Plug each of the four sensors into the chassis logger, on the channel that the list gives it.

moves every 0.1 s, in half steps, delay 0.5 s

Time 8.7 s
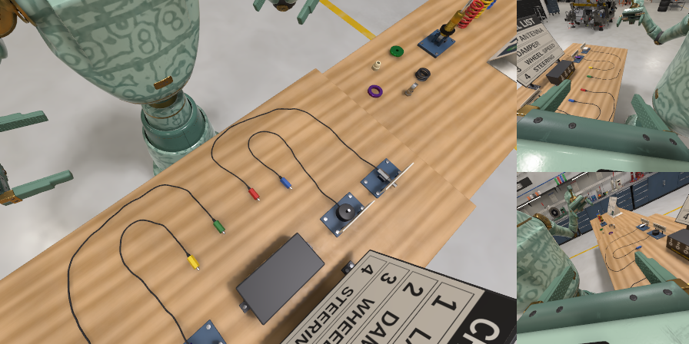C568 R417600300581525552550515415110e335631314 L512596382450540423424522561110e525635461

hold
B501496500
B502487500
B504475500
B506464501
B507454501
B508448501
R498500499 B509445500
B509445500
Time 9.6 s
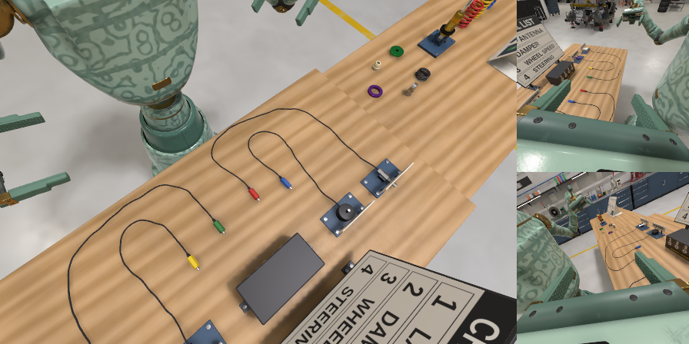C568 R416600299581526552550515415110e334631313 L511597380450540423424522561110e523635459

B508448501
B507454501
L501498504 B506463500
B504475500
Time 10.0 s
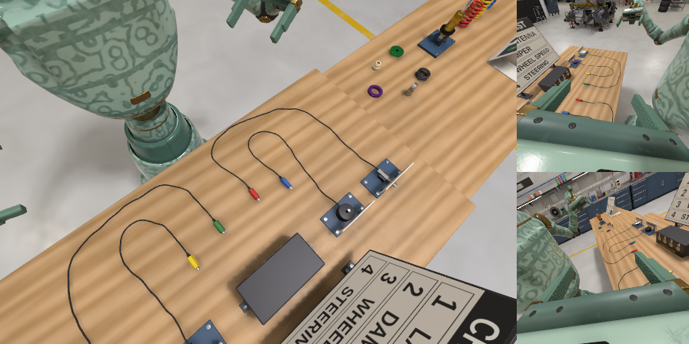C568 R401600284581525553551515415110e321631299 L496596365450540423424522561110e510635446

B502488500
hold
hold
hold
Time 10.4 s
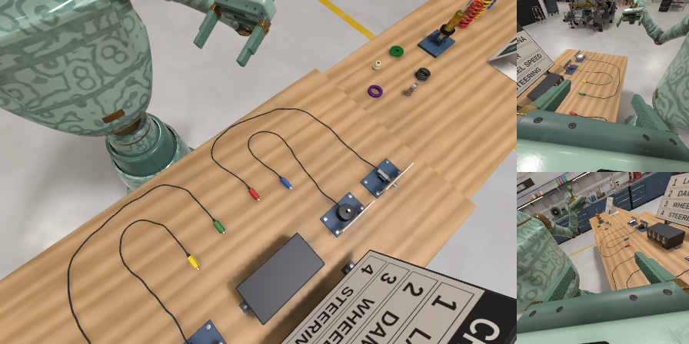C568 R386601268581525553551515415110e306631283 L481596349451540423424522561110e494635431

hold
hold
hold
hold
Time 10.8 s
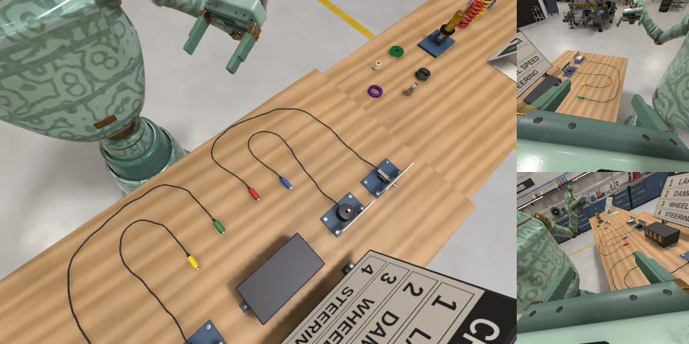C568 R383600265581525553551515415110e301631278 L478596346450540423424522561110e490634426

hold
hold
L508496502509502498500
L520490504518504495500
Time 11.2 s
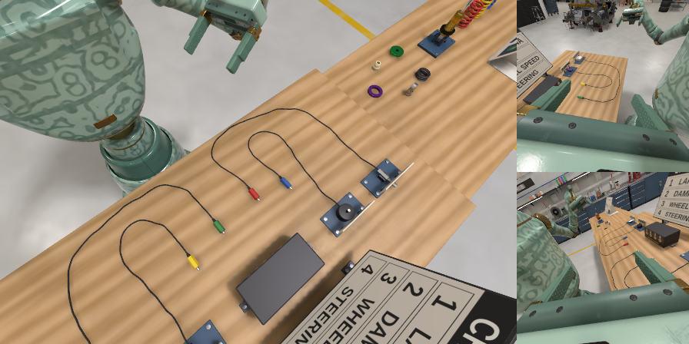C568 R383600265581525553551515415110e301631278 L478596346450540423424522561110e490635426

L528488504526508491500
L532488505530510490500
L538488506534508491500
L540488507534508491500
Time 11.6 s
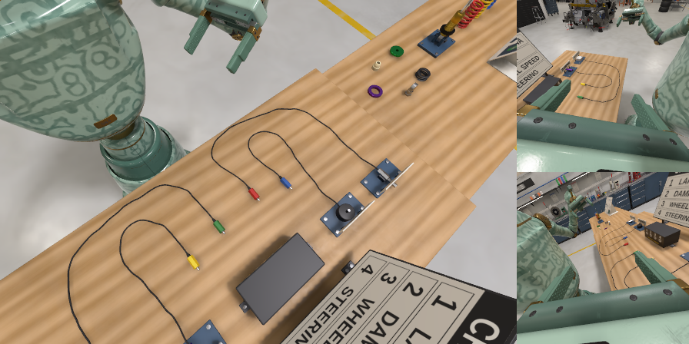C568 R383600265581525553551515415110e301631278 L478596346450541423424522561110e490635426

L543494510534508491500e529406500
L550502516534508491500e522424489
L556516528533508493500
L562530538530508496500
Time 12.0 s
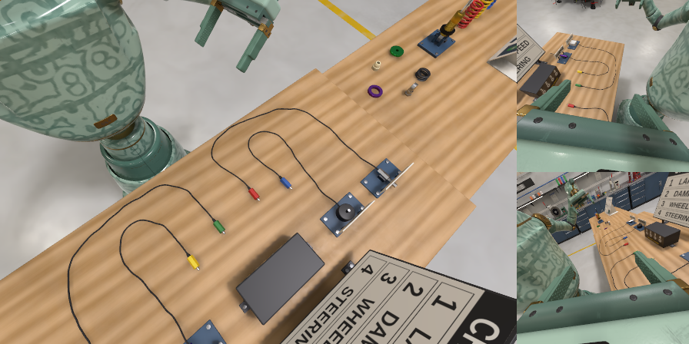C568 R383600265581525553551515415110e301631278 L484594347449558436429513569110e499619428

L558550543520502504500
L551568541506494508500
L535578524493486510500e466464582
L518576501482478512500
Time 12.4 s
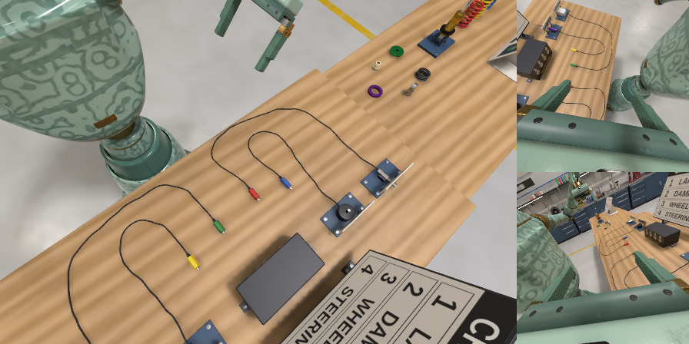C568 R383600265581525553551515415110e301631278 L494594350450575457433498575110e506599429

L507564477478474512500
L502554463478474512500
L502550455475474514500
L499548452475474514500
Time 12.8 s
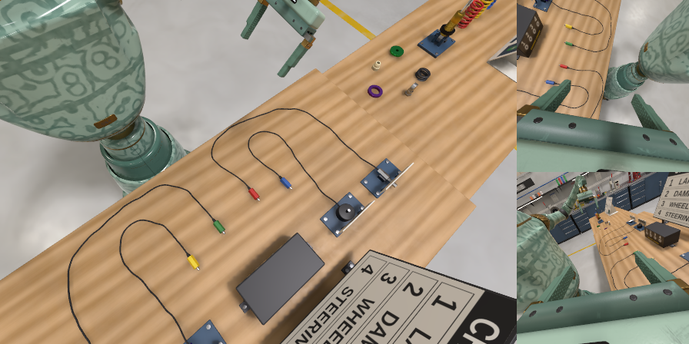C568 R383600265581525553551515415110e301631278 L506606359447577464433488573110e504593435

L498544448475474514500
L495544443475474514500
L495544438475474516500
L496544434477474516500
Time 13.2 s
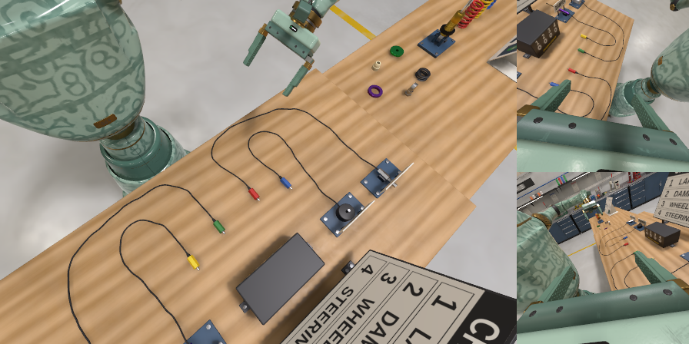C568 R383600265581525553551515415110e301631278 L508620355449565444422492562110e498580446

L497544429477474514500
L496544424477472514500
L496544420479470515500
L497544414481470515500
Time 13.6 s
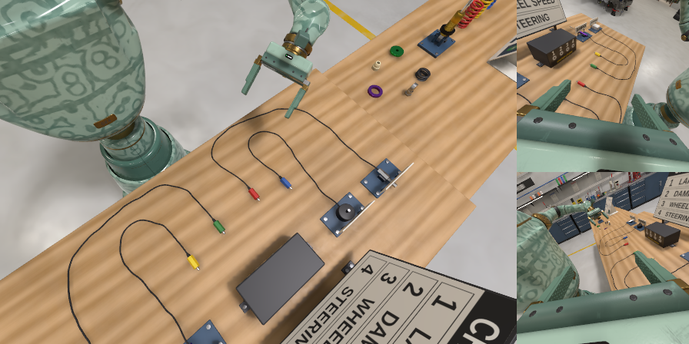C568 R383600265581525553551515415110e301631278 L508630344456549425412494548110e499583446

L496544410483470516500
L496544405487468515500
L496542405494466515500
L494538409499464512500
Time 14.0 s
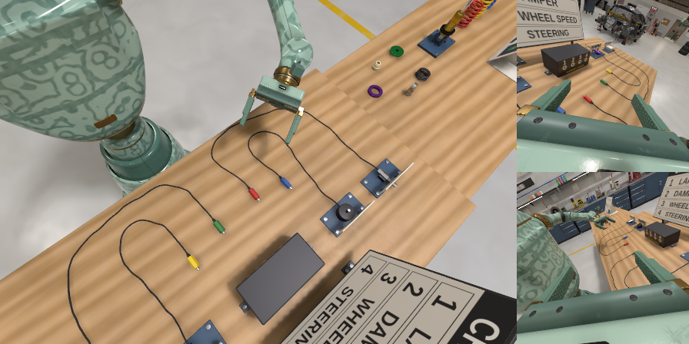C568 R383600265581525553551515415110e301631278 L509640329468532411405491531110e500596442

L491528423506466510500
L488518440512468508500
L487510465519470505500e525474457
L488506484522472504500e522470465
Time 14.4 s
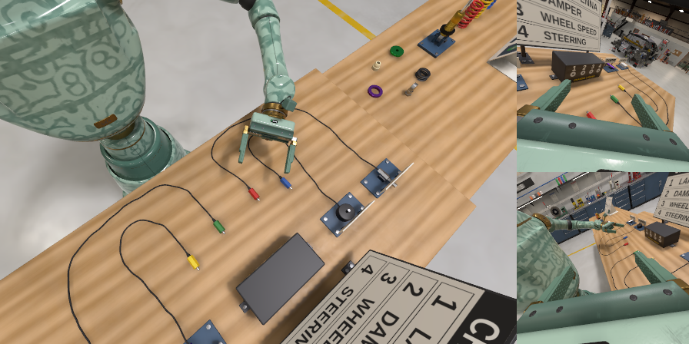C568 R383600265581526553551515415110e301631278 L509651311486521403402483510110e499616432

L487506501524474503500
L487504509523472500500
L487508517523472498500
L486510521524472496500
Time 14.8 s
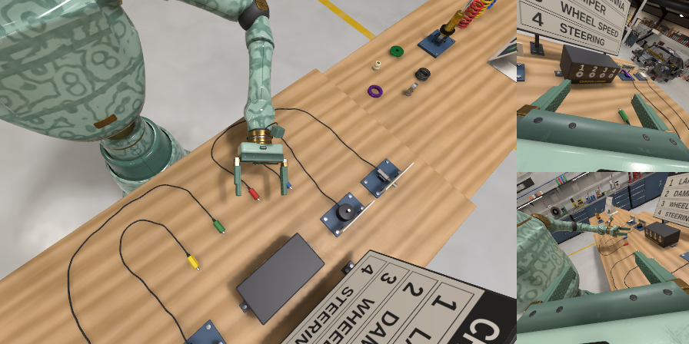C568 R383600265581525553551515415110e301631278 L508657297509526404404477485110e500623420

L485508525522470496500
L484508529520470495500
L483510531518470495500
L485510531517470492500
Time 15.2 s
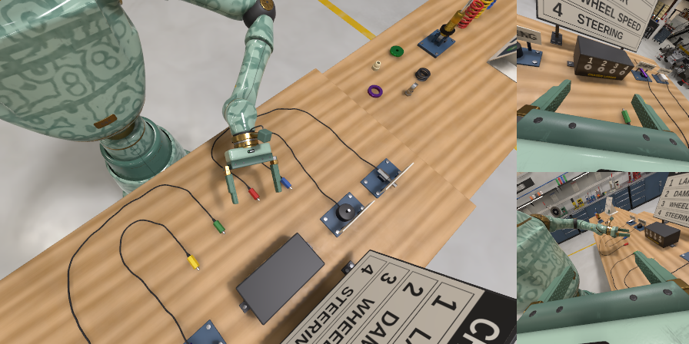C568 R383600265581525553551515415110e301631278 L505659297527542413410480462110e503618414

L489508526514474494500
L490506520511482497500
L495502511505490497500
L499500504
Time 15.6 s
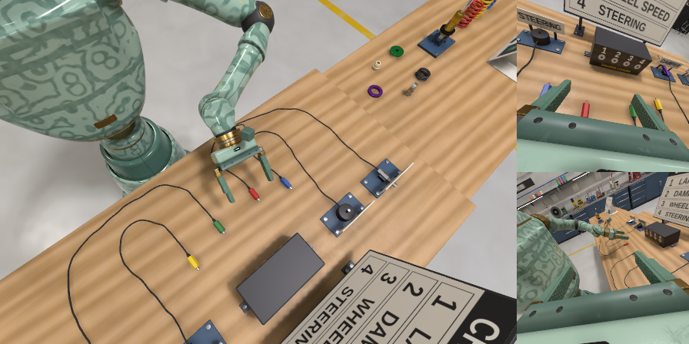C568 R383600265581525553551515415110e301631278 L502661303545553429419491442110e503621410

L502498501500498500500
hold
hold
L508522500501504498460
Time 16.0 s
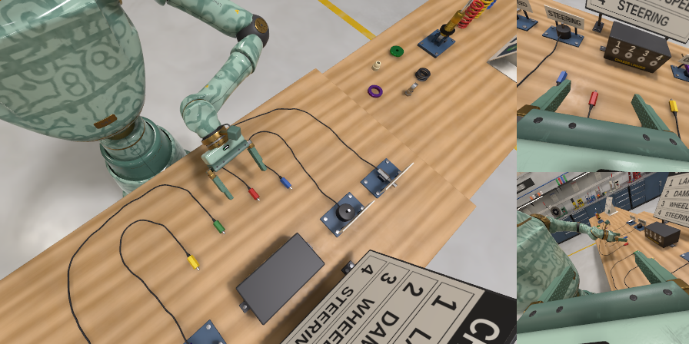C568 R383600265581525553551515415110e301631278 L499662308558558442429500429110e500627405

L519544499501508498460
L522556496502510501460
L517558492502510501463
L511552491501508498500
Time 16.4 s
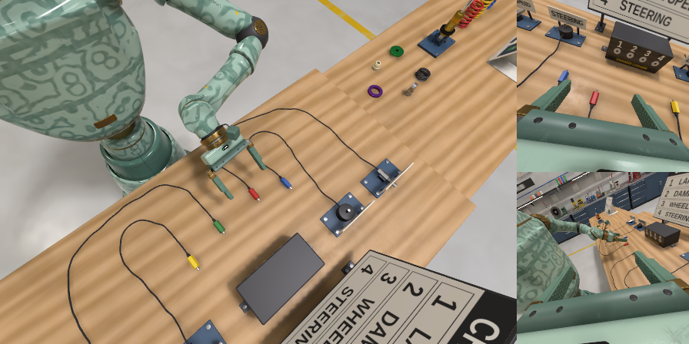C568 R383600265581525553551515415110e301631278 L499662308558558443430500428110e499627404

L507544491501506498500
L504532493500506500500
L504522495
L502510499500502500500
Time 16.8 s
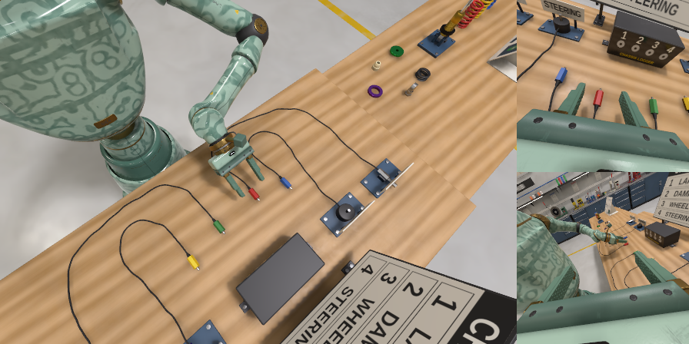C568 R383600265581525553551515415110e301631278 L503671308556558440426501432048e499627406

L500504500
hold
L499498502500500500466
L499498502
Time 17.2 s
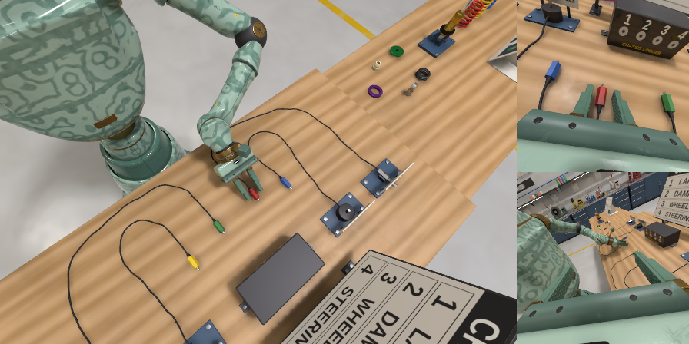C568 R383600265581525553551515415110e301631278 L505680306553558438423502436034e498629405

hold
hold
hold
hold
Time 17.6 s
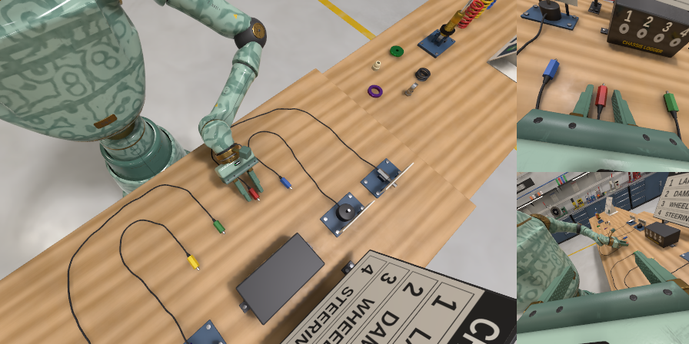C568 R383600265581525553551515415110e301631278 L505681306553558438423502436029e498629405

L496482491
L493464479
L488458455
L483462429500498500500
L481472414
L482480410500498500500
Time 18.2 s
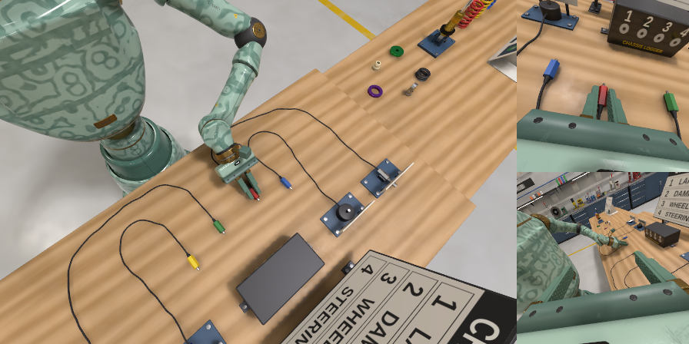C568 R383600265581525553551515415110e301631278 L505681306553558438423502436016e498629405

L486486409
L490490410500498500500
L495496415
L503500424
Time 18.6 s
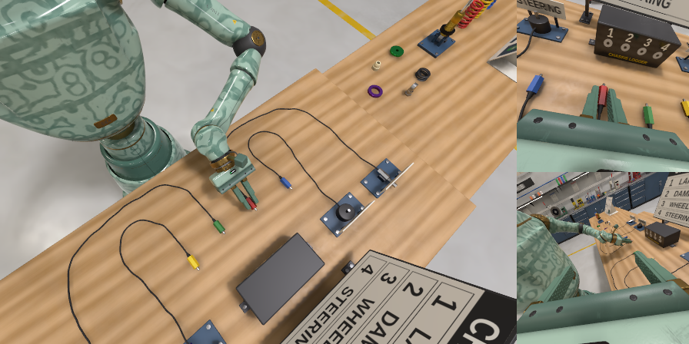C568 R383600265581525553551515415110e301631278 L502673294553558438424502436016e497629397

L510504443
L515504463498500499500
L509502482
hold
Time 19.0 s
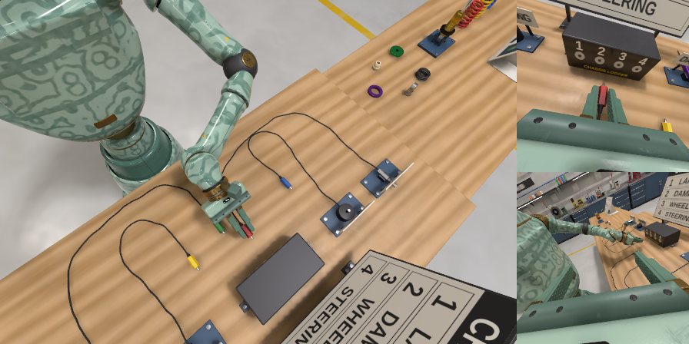C568 R383600265581525553551515415110e301631278 L500671274554558439425502434016e492630378

hold
hold
hold
L505500495
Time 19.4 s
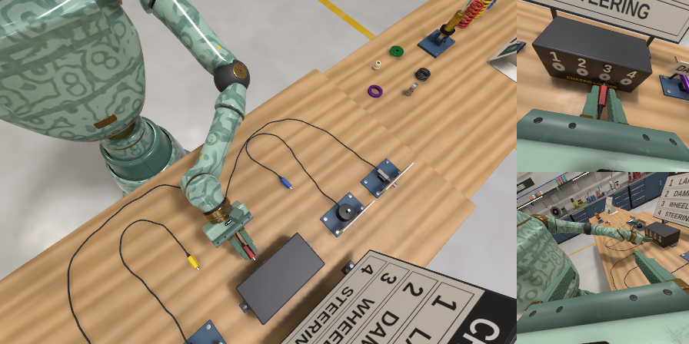C568 R383600265581525553551515415110e301631278 L503672263555558439425502434016e487628366

L511502491
L511502489
L509500490
L507498490
L509498490
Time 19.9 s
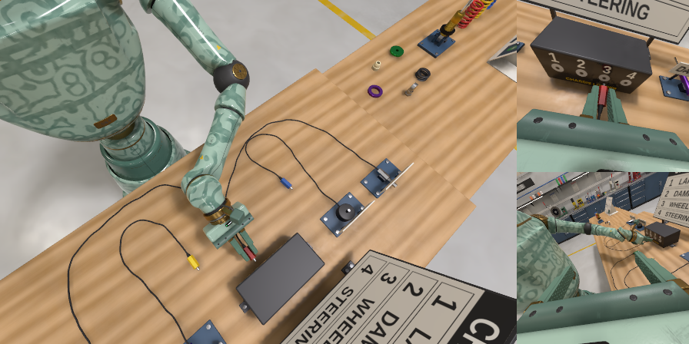C568 R383600265581525553551515415110e301631278 L503672263555557439425502434016e487628366

L511500489
L515500485
L515500483
L515500483
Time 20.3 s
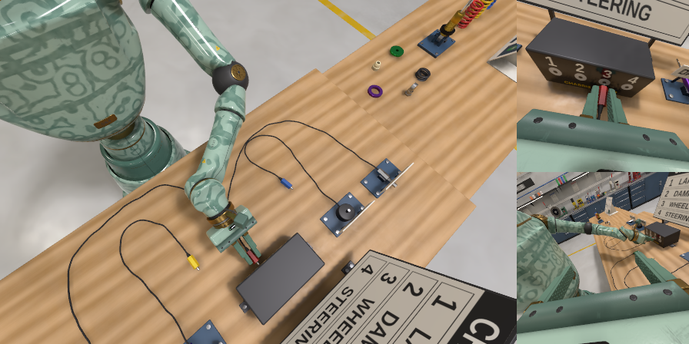C568 R383600265581525553551515415110e301631278 L505672261555558439425502434016e486627364

hold
hold
L505500495
L499500504
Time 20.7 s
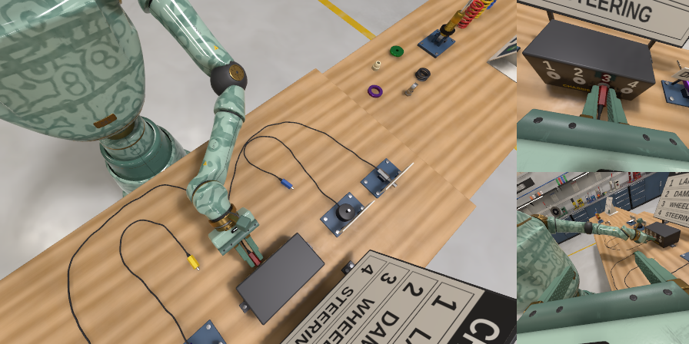C568 R383600265581525553551514415110e301631278 L506672259554558439425502434016e485626362

L496500505
hold
hold
hold
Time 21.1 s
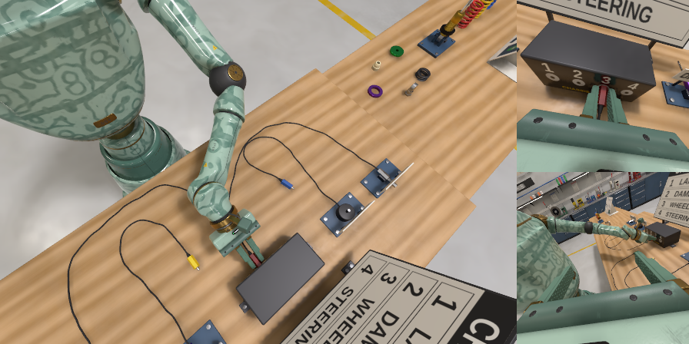C568 R383600265581525553551514415110e301631278 L507672259554558440425502434016e485626362

L497498503500500500522
hold
hold
hold
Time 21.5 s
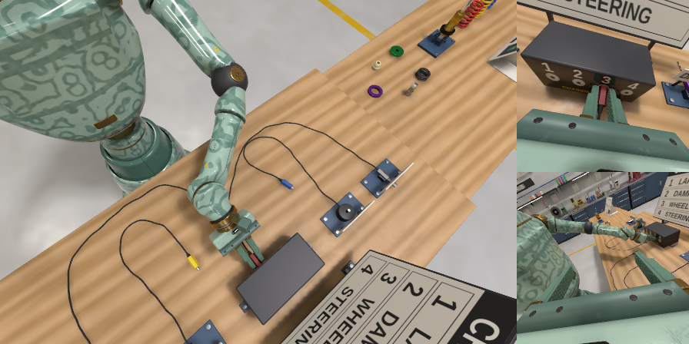C568 R383600265581525553551515415110e301631278 L507672259555557439425502434016e485627362

L498498501
L489482511
L474464526
L457458542498498499500e517504528
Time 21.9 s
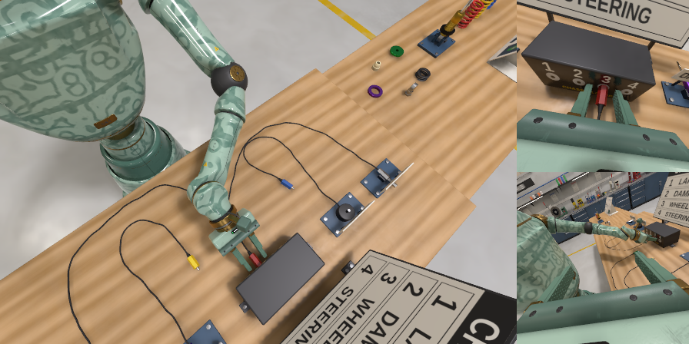C568 R383600265581525553551515415110e301631278 L506672259555557439425502434038e485627363

L442462552497494497500
L431470560497494497500
L426480562497494497500
L426492562497492497500
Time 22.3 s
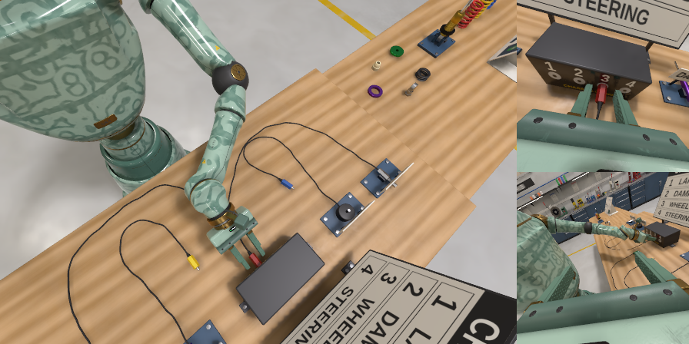C568 R383600265581525553551515415110e301631278 L504670261555557439425502434038e486627364

L427502558497492495500
L441512546
L460518530499496498500
L481516515
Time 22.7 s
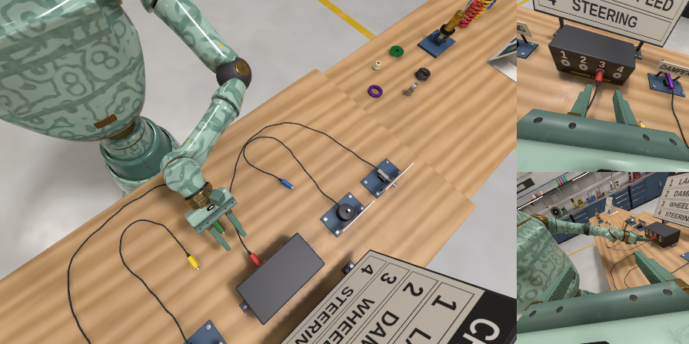C568 R383600265581525553551515415110e301631278 L491663272557555439426502432038e488630370

hold
hold
hold
L511528499501504502496
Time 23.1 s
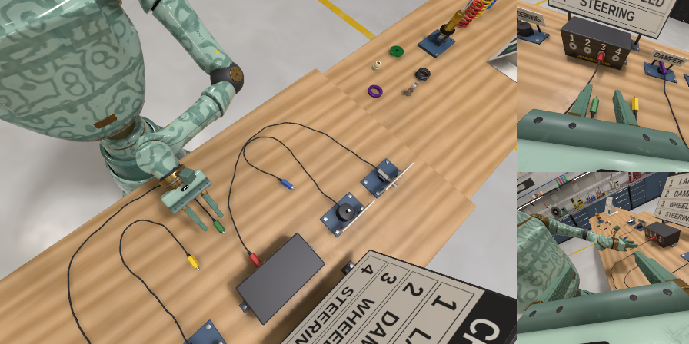C568 R383600265581525553551515415110e301631278 L477663282561553440429502430038e483639375

L519556497505508505500
L523564494505508505500
L517556492505506504500
L508542492505506504500
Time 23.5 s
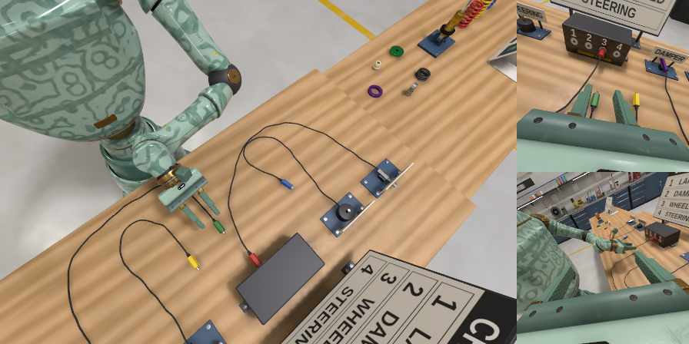C568 R383600265581525553551515415110e301631278 L476665283562552441430502429038e481641376

L504530495
L502516499
hold
L498498499500502500500
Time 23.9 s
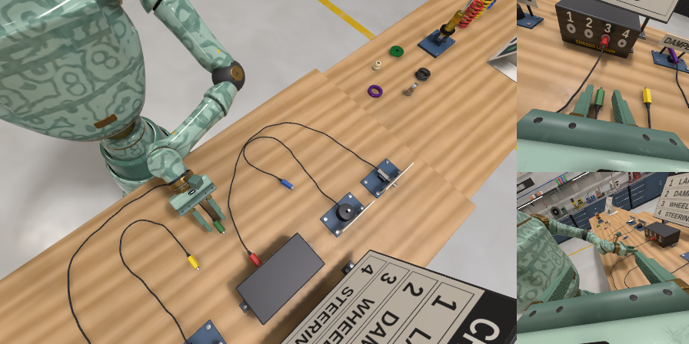C568 R383600265581525553551515415110e301631278 L480676282557556440427502432034e483639378

L498498499500502500466
hold
hold
hold
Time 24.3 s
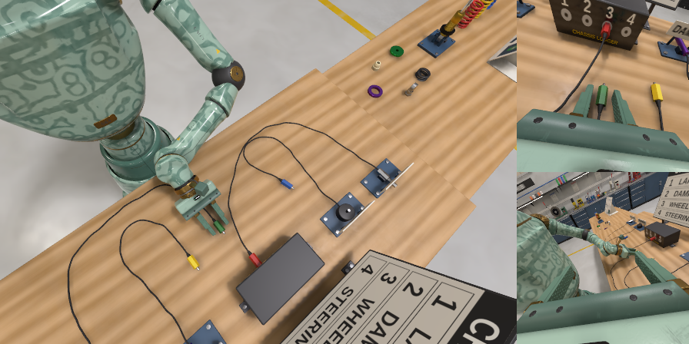C568 R383600265581525553551515415110e301631278 L481681281555557440425502433034e483639377

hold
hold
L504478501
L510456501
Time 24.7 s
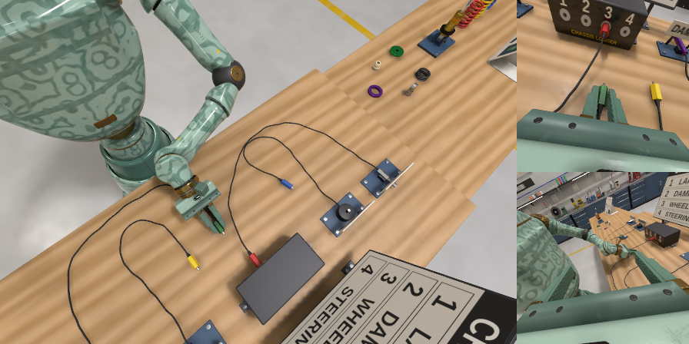C568 R383600265581525553551515415110e301631278 L481681281555558439425502434016e484639377

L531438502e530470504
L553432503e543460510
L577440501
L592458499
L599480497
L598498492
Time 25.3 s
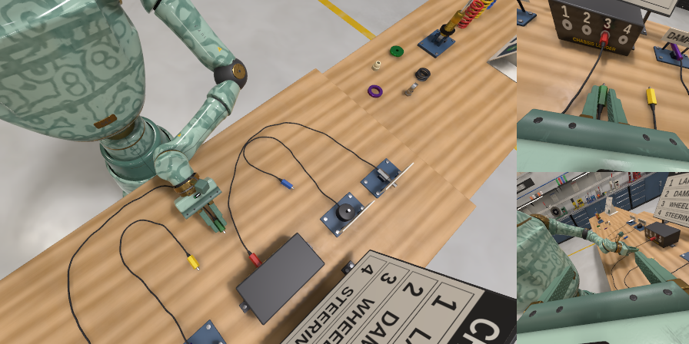C568 R383600265581525553551515415110e301631278 L482675281555558439425502434017e485638378

L588516490498502499500
L574526488
L552530486
L529528487
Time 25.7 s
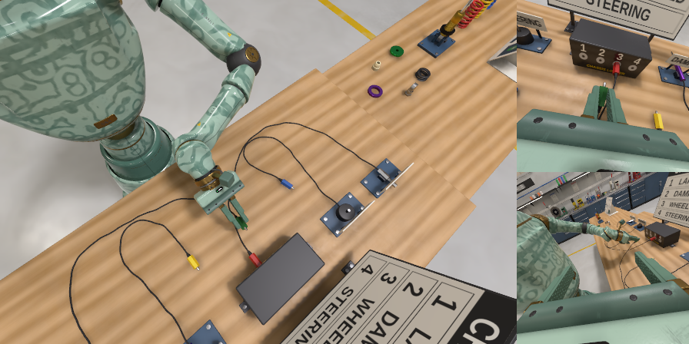C568 R383600265581525553551515415110e301631278 L499665281555558440425502434014e494629381

L510518493
hold
hold
hold
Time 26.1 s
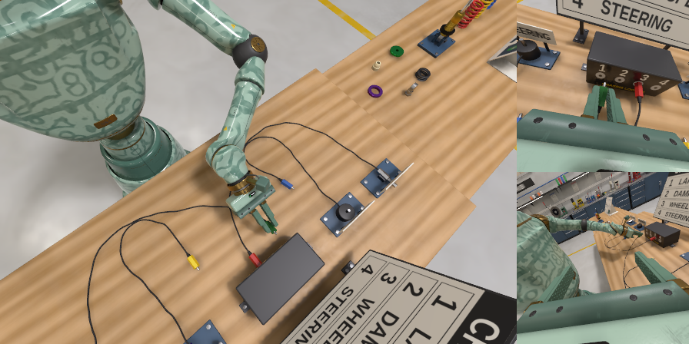C568 R383600265581525553551515415110e301631278 L517669279554557439425502434014e498624383

hold
L500500500
L503500497
L511502489
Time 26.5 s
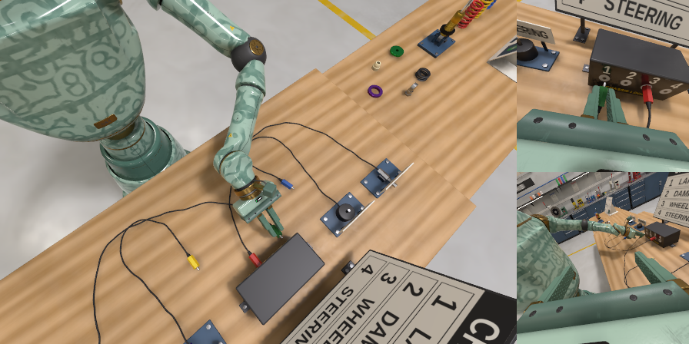C568 R383600265581525553551515415110e301631278 L520672278554557439424502434014e497624381

L515504485
L512502487502500501500
L509498490
L509498490
L512496487
L516496482
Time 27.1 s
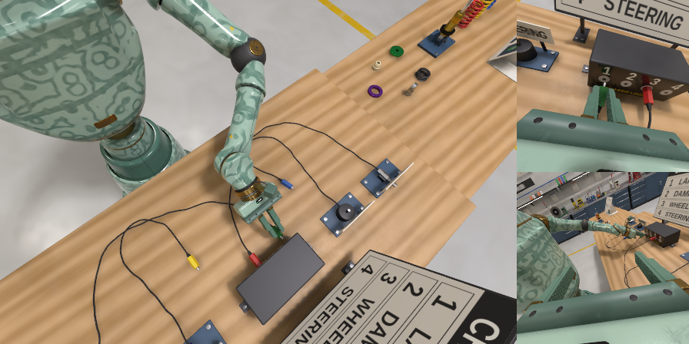C568 R383600265581525553551515415110e301631278 L521672277554557439424502434014e497624380

L519496476
L522496475
L524496474
hold
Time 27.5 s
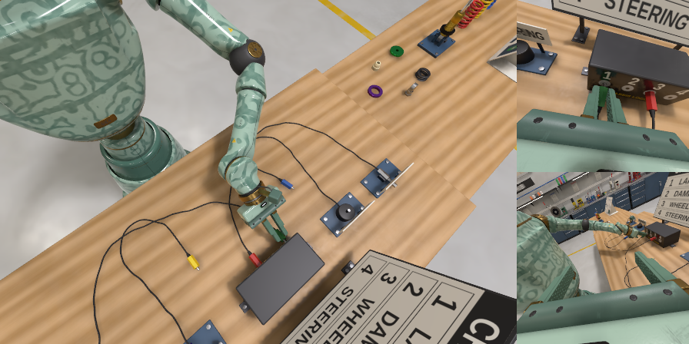C568 R383600265581525553551515415110e301631278 L522673275554559440424502434014e496623378

L517496484
L508496492
L505494495
L504494495495500496500
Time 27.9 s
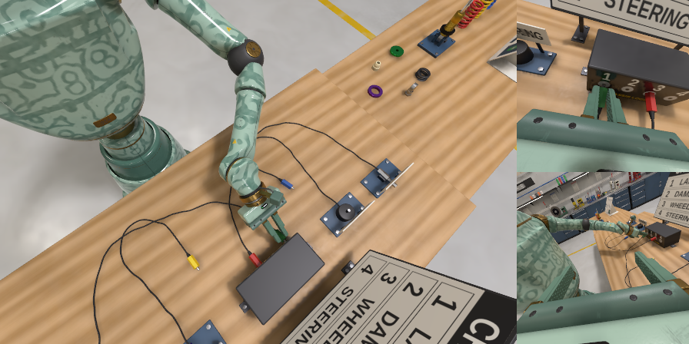C568 R382600266581525553551514415110e301631278 L523673274553561441424502434015e496623376

hold
hold
hold
L494496507
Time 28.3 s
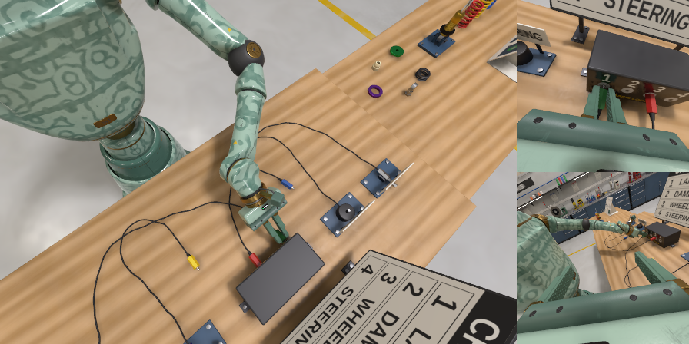C568 R383600265581525553551515415110e301631278 L523673274553560440425502434014e496623376

L484496518
L484494518
hold
hold
hold
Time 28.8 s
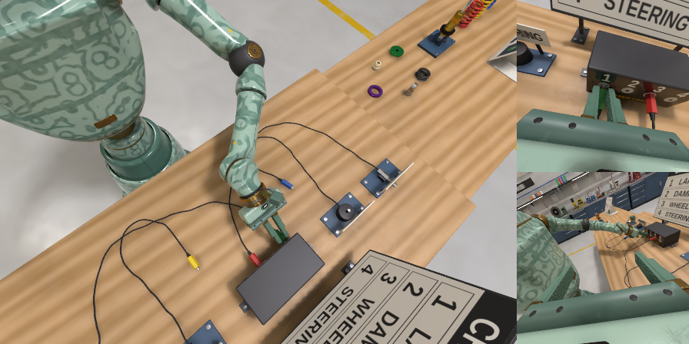C568 R383600265581525553551515415110e301631278 L523673274554559440425502434014e496623377

hold
hold
L499498502
hold
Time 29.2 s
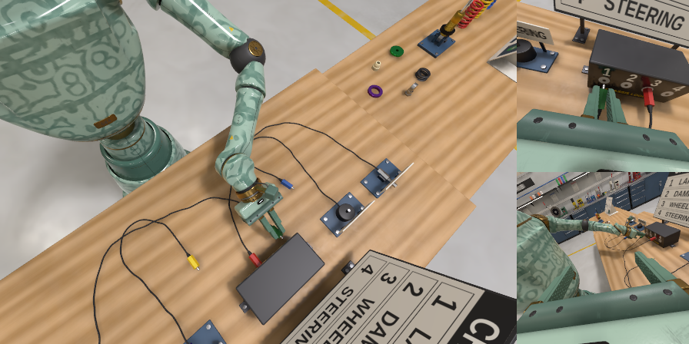C568 R383600265581525553551515415110e301631278 L521672277554558439425502434014e497624380

hold
hold
L504500495
L509500490
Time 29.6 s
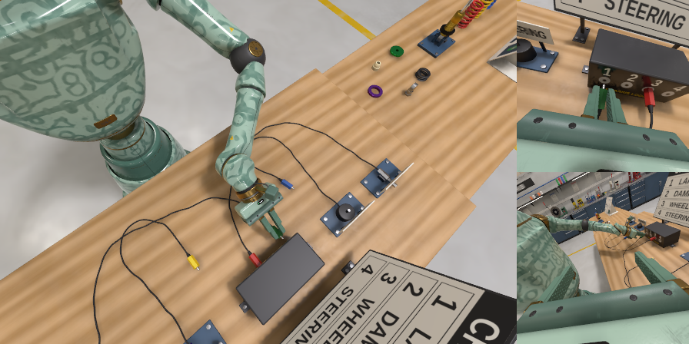C568 R383600265581525553551515415110e301631278 L521672277554558439425502434014e497624380

L510498488
L507498490
L507498490
L509498490
L513494485
L518494480
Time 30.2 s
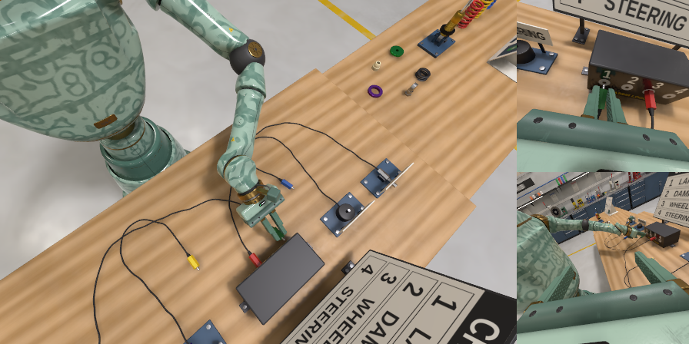C568 R383600265581525553551515415110e301631278 L522673275554558439425502434014e496624379

L521496479
L522496475
L524496475
L521496477
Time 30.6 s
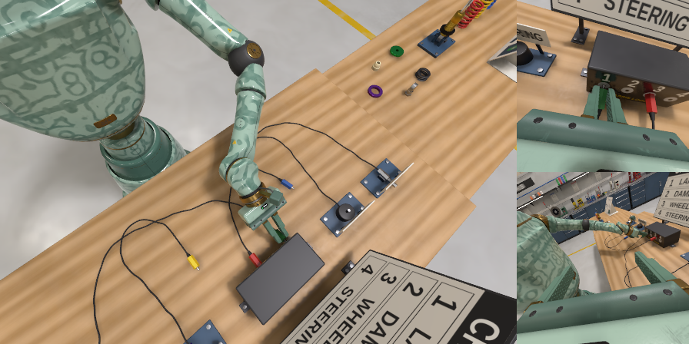C568 R383600265581525553551514415110e301631278 L523673274554559440425502434014e496623377

L515496483
L508494492
L507494491
L507494491
